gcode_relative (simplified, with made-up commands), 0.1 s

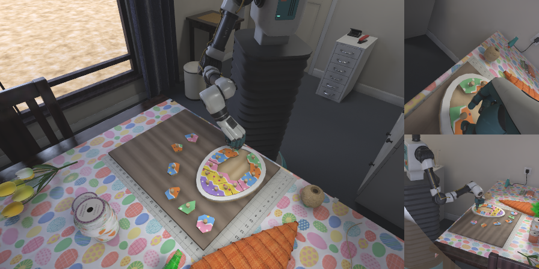R 437 -270 68, -1 0 -100, 66 75 0, 12, tips 15 28 124, 15 66 126, 7 43 74, -10 40 66, -21 39 59. Base. Camera 1073 -476 723, -73 9 -67, 12 99 0

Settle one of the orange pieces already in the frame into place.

G91 G1 X-0.1 Y0.0 Z-3.6 A0.0 B0.0 C0.0 S6.3
M100 (thumb) 0.0 1.6 0.0
M100 (index) 0.5 -2.3 0.4
